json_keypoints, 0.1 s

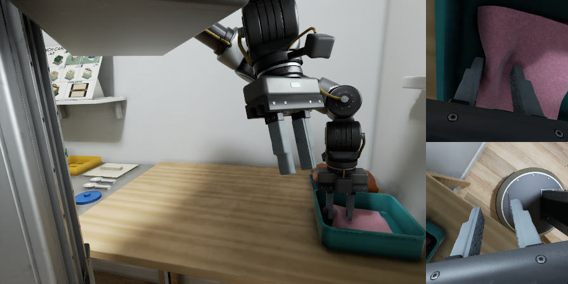R 248 -105 271, 0 -34 -94, -99 -16 6, 34. L 525 46 40, 3 -3 -100, 78 -63 4, 33. Base. Camera 17 -365 388, 36 90 -24, 92 -38 -5
{"right": {"points": [247.8, -64.0, 384.1, 274.1, -100.3, 269.6, 221.3, -108.7, 272.7]}, "left": {"points": [522.1, 49.0, 160.2, 545.9, 29.0, 41.3, 504.8, 62.3, 39.3]}, "base": [0.0, 0.0, 0.000]}

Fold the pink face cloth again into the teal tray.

{"right": {"points": [247.8, -63.6, 384.1, 274.1, -100.0, 269.6, 221.3, -108.4, 272.7]}, "left": {"points": [524.2, 47.7, 169.6, 547.2, 28.0, 50.5, 506.1, 61.3, 48.8]}}
